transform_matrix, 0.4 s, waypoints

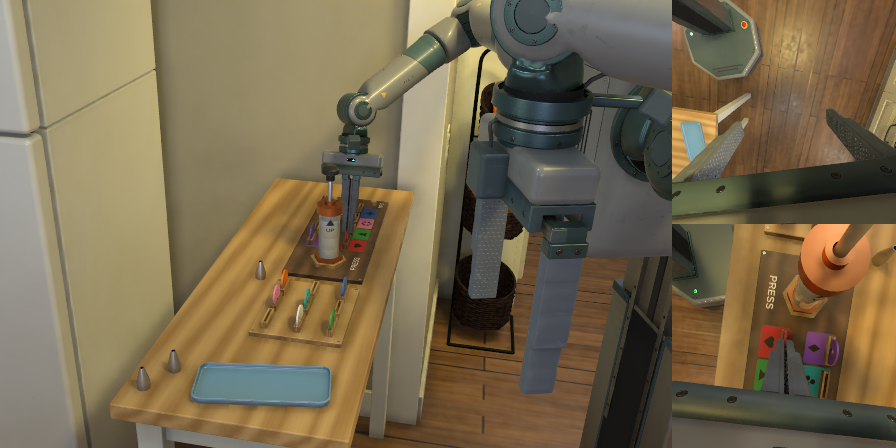R 349 -525 851, 7 25 -97, 95 -30 -1, 2. L 352 433 1215, 0 0 -100, 0 100 0, 128. Base. Camera 564 932 1548, -12 -90 -42, -99 11 3
right matrix: 0.294 0.953 0.072 0.349 0.920 -0.303 0.247 -0.525 0.257 -0.007 -0.966 0.851; gripper: 0.002
left matrix: -1.000 0.000 -0.002 0.352 0.000 1.000 -0.001 0.433 0.002 -0.001 -1.000 1.215; gripper: 0.128
base: 0.000 0.000 0.000

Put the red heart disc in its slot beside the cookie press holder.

right matrix: 0.296 0.953 0.072 0.349 0.920 -0.304 0.249 -0.525 0.259 -0.008 -0.966 0.851; gripper: 0.020
left matrix: -1.000 0.000 -0.001 0.352 0.000 1.000 -0.001 0.433 0.001 -0.001 -1.000 1.215
